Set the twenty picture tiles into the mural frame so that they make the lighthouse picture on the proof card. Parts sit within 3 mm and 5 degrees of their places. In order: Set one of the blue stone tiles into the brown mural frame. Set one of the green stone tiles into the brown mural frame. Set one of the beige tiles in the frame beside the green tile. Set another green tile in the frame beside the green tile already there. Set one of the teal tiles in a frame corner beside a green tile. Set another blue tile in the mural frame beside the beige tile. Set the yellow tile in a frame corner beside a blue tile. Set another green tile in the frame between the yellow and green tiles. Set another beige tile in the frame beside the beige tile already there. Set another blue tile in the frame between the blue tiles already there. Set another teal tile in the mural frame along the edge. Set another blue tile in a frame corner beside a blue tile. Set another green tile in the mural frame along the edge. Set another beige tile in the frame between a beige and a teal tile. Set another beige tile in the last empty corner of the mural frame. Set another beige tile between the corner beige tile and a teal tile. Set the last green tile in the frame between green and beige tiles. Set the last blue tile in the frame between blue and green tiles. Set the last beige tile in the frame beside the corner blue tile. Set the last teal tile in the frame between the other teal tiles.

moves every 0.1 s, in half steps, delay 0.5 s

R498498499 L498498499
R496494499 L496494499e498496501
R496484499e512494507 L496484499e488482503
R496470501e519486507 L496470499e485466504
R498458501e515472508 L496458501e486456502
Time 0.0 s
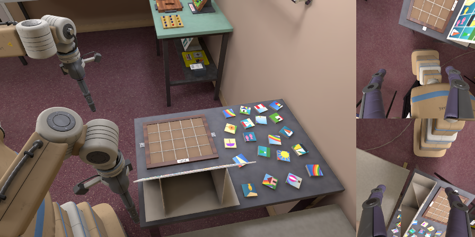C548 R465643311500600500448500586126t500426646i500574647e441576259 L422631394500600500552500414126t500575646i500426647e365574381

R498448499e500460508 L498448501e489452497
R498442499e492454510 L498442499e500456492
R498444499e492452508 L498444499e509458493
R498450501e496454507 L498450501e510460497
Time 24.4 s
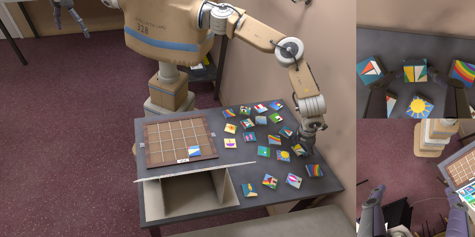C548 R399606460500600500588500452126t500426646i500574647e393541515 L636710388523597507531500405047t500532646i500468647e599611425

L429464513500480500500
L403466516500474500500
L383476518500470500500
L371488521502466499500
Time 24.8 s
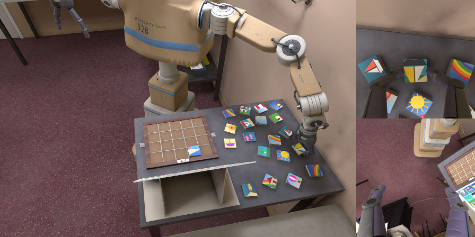C548 R399606460500600500588500452126t500426646i500574647e393541515 L635707388523597507532500405045t500531646i500469646e600609425

L367496522502462501500
L361498524502462501500
L364498525501462502500
L362498526501462502500e454498454
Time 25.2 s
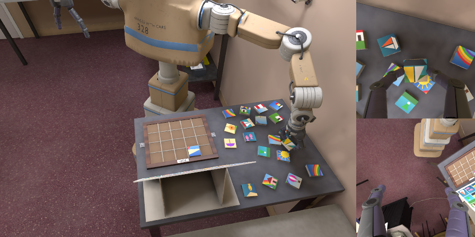C548 R399606460500600500588500452126t500426646i500574647e393541515 L619700391522597510546499411045t500531646i500469646e604606430

L363498523502462501500e441490450
L365496523502462501500e431486444
L361496524502462501500e423486446
L364498525501462504500e425490452
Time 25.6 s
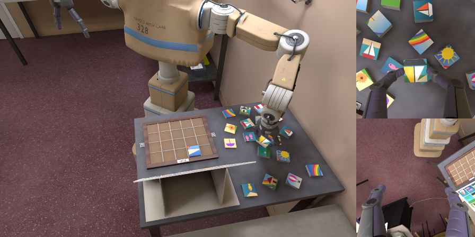C548 R399606460500600500588500452126t500426646i500574647e393541515 L591700394519597515567499425045t500531646i500469646e600606425

L366498524501462502500
L366498524501462502500
L368498524502464501500
L365498523502464501500
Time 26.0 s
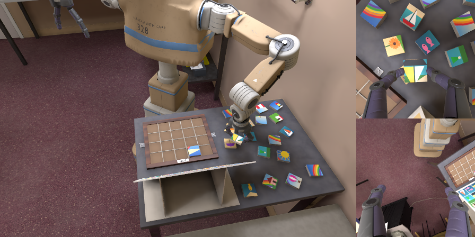C548 R399606460500600500588500452126t500426646i500574647e394541515 L563700398514597519584499446045t500531646i500469646e589604415

L367500522501464502500
L365500523499464502500
L377502521501466502500e411516493
L385506521501468502500e413516499
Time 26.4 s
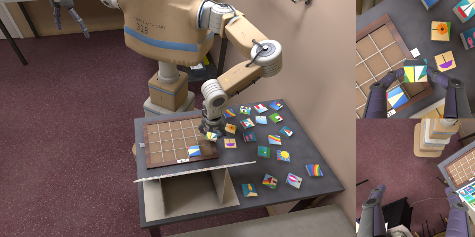C548 R399606460500600500588500452126t500426646i500574647e393541515 L535700402508597522596499471045t500531646i500469646e573604406

L405510518499472502500e428514503
L427512514499478502500e439516504
L453510509500486500500e458516507
L474504505e472510505
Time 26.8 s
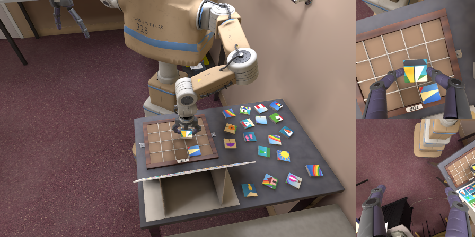C548 R399606460500600500588500452126t500426646i500574647e393541515 L507700406502597524600499496045t500531646i500469646e554607401

L490500503499498502500
hold
hold
L501498504500500500500
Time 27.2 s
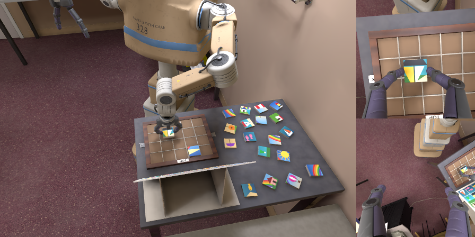C548 R399606460500600500588500452126t500426646i500574647e394541515 L488703409497597524599499514045t500531646i500469646e538610401

L501498502
L502506501
L502512499
L502514501
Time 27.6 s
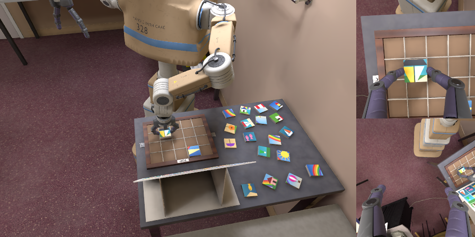C548 R399606460500600500588500452126t500426646i500574647e393541515 L485704409496597524599500516045t500531646i500469646e535612402

L501510502500498500500
L501506502
L501502502
hold
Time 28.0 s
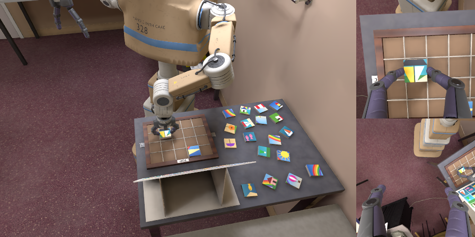C548 R399606460500600500588500452126t500426646i500574647e393541515 L486705409496597524599500516045t500531646i500469646e535612402

hold
hold
hold
hold
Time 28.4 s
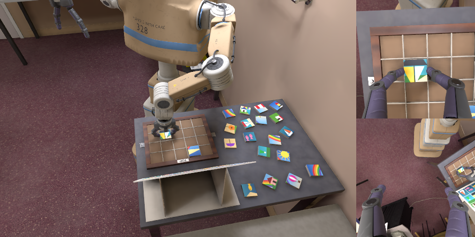C548 R399606460500600500588500452126t500426646i500574647e393541515 L486707409496597524599500517045t500531646i500469646e535614402

L502496501
hold
L502498501
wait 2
Lt500491498i500512498
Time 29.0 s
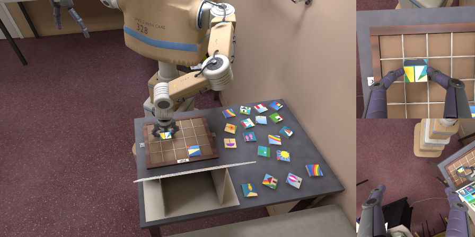C548 R399606460500600500588500452126t500426646i500574647e393541515 L486708409496597524599500517045t500531646i500469646e535614402

Lt500497499i500504499
L501490502t500501500i500499500
L504480501t500503500i500497500
L519474503t500505500i500495500
L541472505500502500500t500511500i500490500
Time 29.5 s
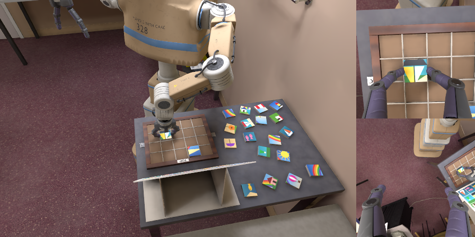C548 R399606460500600500588500452126t500426646i500574647e393541515 L486708409496597524599500517045t500531646i500469646e535614402

L572470505500504500500t500509500i500492500
L599472506500506500500
L617482509500506500500t500501500
L629490510500506500500e609484513
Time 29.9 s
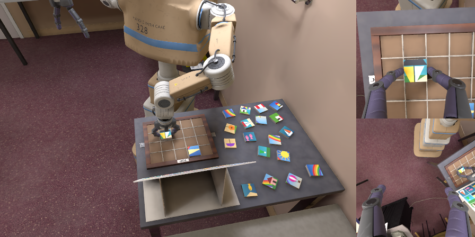C548 R399606460500600500588500452126t500426646i500574647e393541515 L486705409496597524599500517050t500533646i500467646e536613402

L634496511499508498500
L632498513501508498500
L633498515501508498500
L631496516502508499500
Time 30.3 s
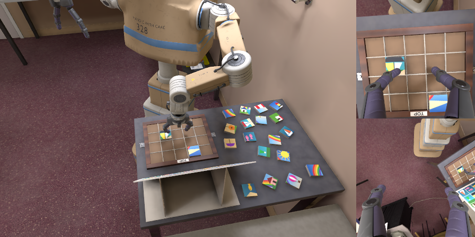C548 R399606460500600500588500452126t500426646i500574647e393541515 L503700410496597523599500514067t500543646i500459646e550610401

L629496516500508500500
L629498518499508498500
L631498524499510498500
L630498527499510498500
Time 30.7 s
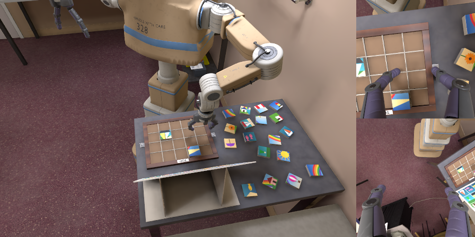C548 R399606460500600500588500452126t500426646i500574647e393540515 L531700412498597523600500509067t500542646i500459646e575607407

L628498529499512498500
L629502533499512498500e552500585
L617508540499514498500e543496575
L603512544501514498500e527488561
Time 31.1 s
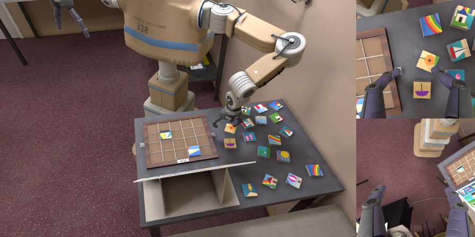C548 R399606460500600500588500452126t500426646i500574647e393540515 L559700415499597524600500503067t500542646i500458646e596606421

L584514543501512498500
L563518539499512498500
L537514529
L520508519500504500500
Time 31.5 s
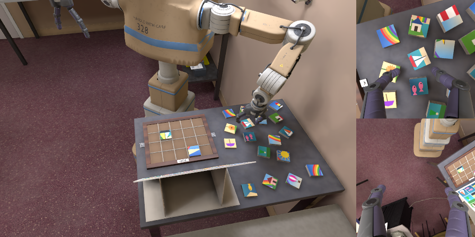C548 R399606460500600500588500452126t500426646i500574647e393541515 L586701422501597523600501495067t500542646i500458646e611605440

L507502511500502500500
hold
hold
hold
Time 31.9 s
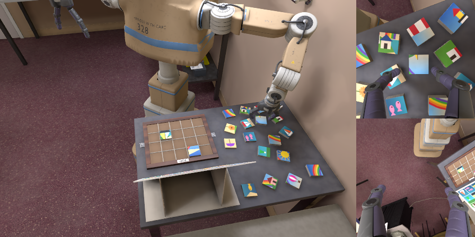C548 R399606460500600500588500452126t500426646i500574647e393541515 L602705430503597524599500486067t500542646i500458646e615603451

hold
L497498503
hold
hold
hold
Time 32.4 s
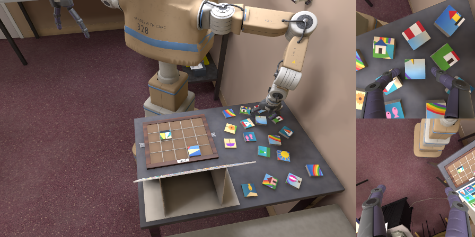C548 R399606460500600500588500452126t500426646i500574647e393541515 L604706432504597524599500485067t500542646i500458646e616602452

L499512502500502500500t500488500i500512500
L499526502
L499520502t500488500i500512500
L499506502t500489500i500511500
Lt500498499i500504499
Lt500494498i500510497
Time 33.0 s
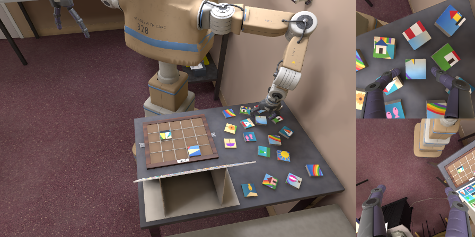C548 R399606460500600500588500452126t500426646i500574647e393541515 L604706432504597524599500485067t500542646i500458646e616602452

Lt500491497i500517496
L501496502i500516496
L501486502t500489497i500517496
L498474501
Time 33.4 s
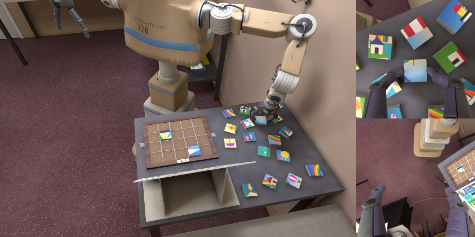C548 R399606460500600500588500452126t500426646i500574647e393541515 L604710432504597524599500484047t500531646i500468647e615603450

L486466487500496500500
L470464473500492500500
L445464457500490500500
L419468448500488500500
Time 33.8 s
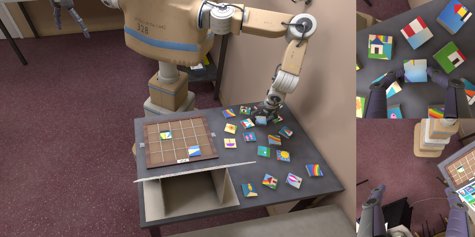C548 R399606460500600500588500452126t500426646i500574647e393541515 L604710432504597524599500484046t500531646i500469646e615603450

L398480447500486500500
L382490449500486500500
L376494455500488500500
L373496460500488500500
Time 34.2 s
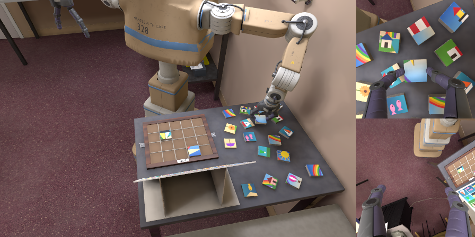C548 R399606460500600500588500452126t500426646i500574647e393541515 L599703428503597524599500488045t500531645i500469646e615602450

L370496463500488500500
L373496469501490502500e416506421
L367496470499490502500e407492426
L370496472498492501500e396486431
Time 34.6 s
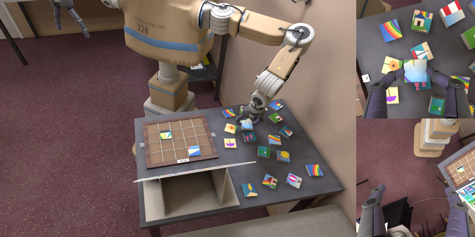C548 R399606460500600500588500452126t500426646i500574647e393541515 L577700416501597524600500497045t500531645i500469646e608605435

L370496473498492501500e390496439
L368496474498492501500e385500451
L367498476501492502500
L369500478501492502500
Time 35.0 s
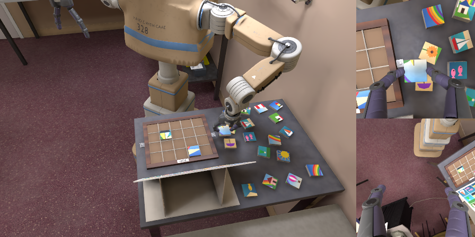C548 R399606460500600500588500452126t500426646i500574647e393541515 L550700408499597525600500505045t500531645i500469646e593608418

L377504482
L384506484498494501500
L403510487
L427510491498496501500
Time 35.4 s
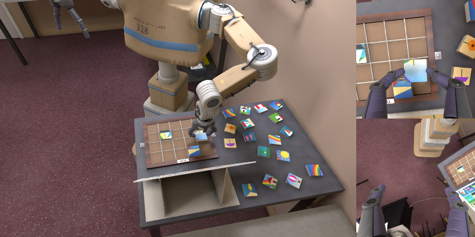C548 R399606460500600500588500452126t500426646i500574647e394541515 L523700401498597524599499510045t500531645i500469646e570607405

L455508494
L474504497
L490500501
L499498502499500502500
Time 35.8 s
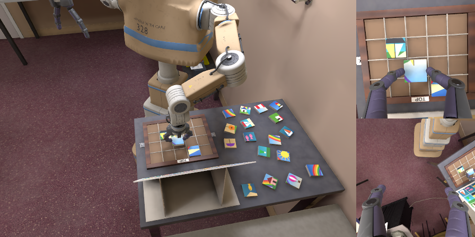C548 R399606460500600500588500452126t500426646i500574647e394541515 L497702397497597525599499515045t500531645i500469646e545609401

hold
hold
hold
hold
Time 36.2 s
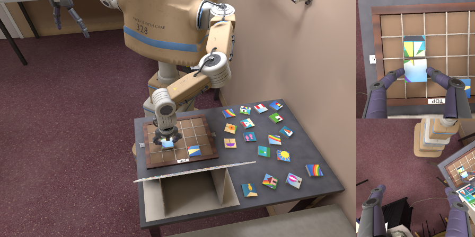C548 R399606460500600500588500452126t500426646i500574647e394541515 L488704395497597524599499516045t500531645i500469646e533611402

hold
L503496503
hold
L503496503
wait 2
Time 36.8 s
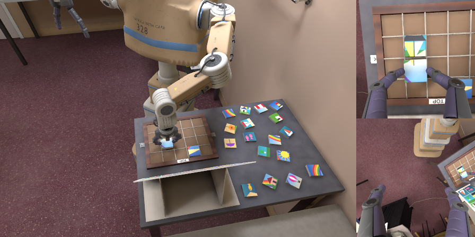C548 R399606460500600500588500452126t500426646i500574647e393541515 L488704395496597524599500516045t500531645i500469646e533612402

L501506504
L499512504500502500500
L499512504
L501510502
L502506501
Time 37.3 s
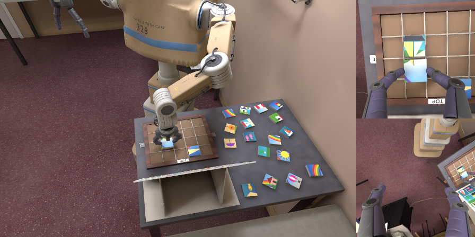C548 R399606460500600500588500452126t500426646i500574647e393541515 L488704395496597524599500516045t500531645i500469646e534612402

hold
L501498502
hold
hold
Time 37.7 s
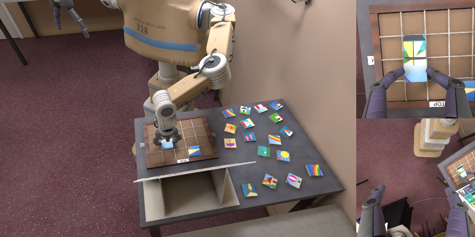C548 R399606460500600500588500452126t500426646i500574647e393541515 L488706395496597524599500515045t500531645i500469646e532613403

hold
L501498504t500494499i500508498
Lt500500501i500501500
L501490504t500502500i500498500
L505480503t500504500i500496500
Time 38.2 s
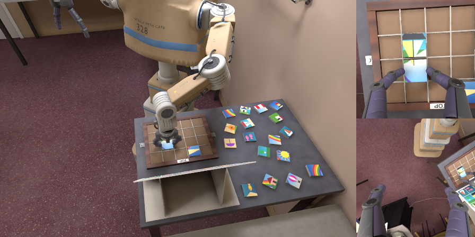C548 R399606460500600500588500452126t500426646i500574647e393541515 L488707395496597524599500515045t500531645i500469646e532614403

L521474500498502501500t500510499i500490500
L541472499496504501500
L572472497496508501500t500507500
L598474494494510500500e587476493
L618482490492514500500i500499500e602476501
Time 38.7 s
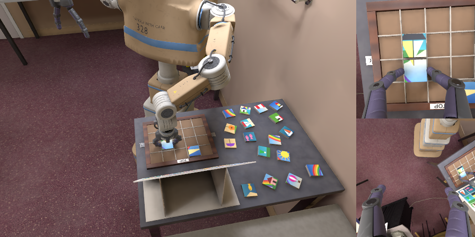C548 R399606460500600500588500452126t500426646i500574647e393541515 L488707395496597524599500515048t500532646i500468646e532614403

L626492492492514502500e609482512
L635496492492514500500
L632496491492516500500
L634496490492516500500
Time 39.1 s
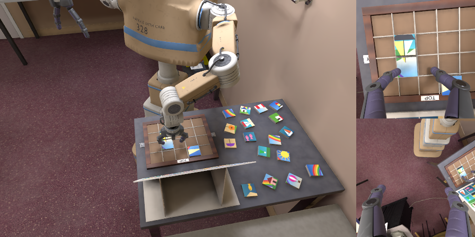C548 R399606460500600500588500452126t500426646i500574647e393541515 L496702395496598522599501512066t500542645i500459646e542610401

L632496491492516500500
L630496491491514498500
L630498491491514498500
L630500491491516498500
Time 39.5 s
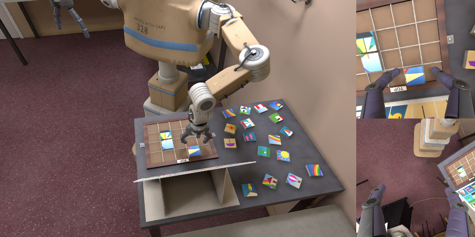C548 R399606460500600500588500452126t500426646i500574647e393541515 L522700392497599516600502503068t500543646i500458646e566606404

L628500492491516498500
L625506493491514498500
L612512494491512498500
L594516495493512498500
